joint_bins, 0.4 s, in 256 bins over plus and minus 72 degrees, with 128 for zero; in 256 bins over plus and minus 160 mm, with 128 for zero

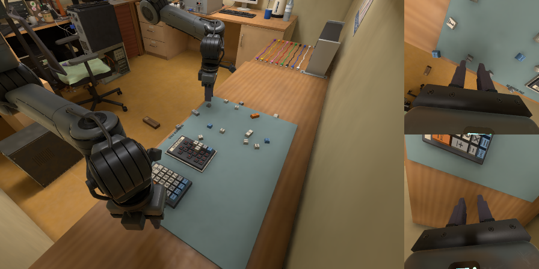R joints -14 2 -1 108 19 -95 43, 348 -271 100, 0 1 -100, 87 49 0, 28. L joints -33 14 8 116 -71 -73 -90, 193 274 69, 0 0 -100, 33 -94 0, 28. Torso joints 626. Base. Camera 526 -348 537, -36 61 -71, 85 52 2

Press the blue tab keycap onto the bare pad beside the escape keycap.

128 128 128 128 128 128 128 76 118 136 144 121 139 148 119 76 128 128 128 128
